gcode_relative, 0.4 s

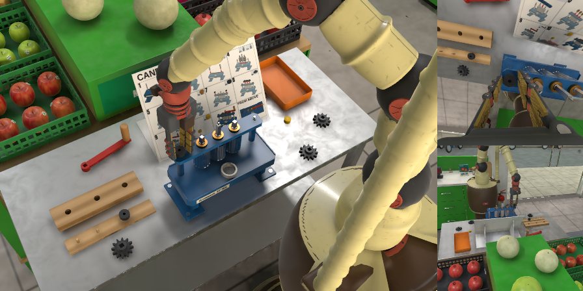R 490 238 222, 0 0 -100, 19 -98 0, 39. Base. Camera -171 591 1233, 48 -36 -80, -56 -83 3

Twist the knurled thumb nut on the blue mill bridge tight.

G91 G1 X-0.6 Y-0.1 Z0.5 A0.0 B0.0 C0.8 S25.9
